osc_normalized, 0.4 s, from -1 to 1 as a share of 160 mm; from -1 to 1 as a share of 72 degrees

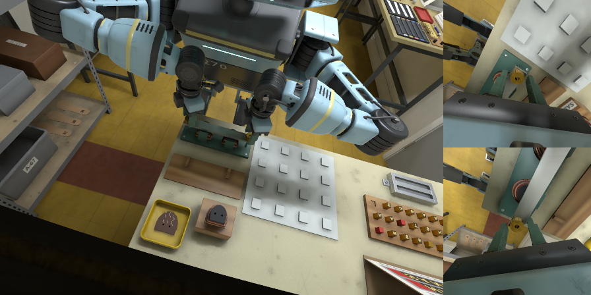R 343 -73 80, 0 0 -100, 78 63 0, 40. L 343 138 79, 0 2 -100, 93 36 1, 40. Base. Camera 794 61 650, -55 0 -84, -23 96 15

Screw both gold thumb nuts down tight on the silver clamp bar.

[0.008, 0.002, 0.196, 0.000, 0.000, -0.013, -0.46, -0.003, -0.001, 0.181, 0.000, 0.001, -0.005, -0.45, 0.000, 0.000, 0.000]
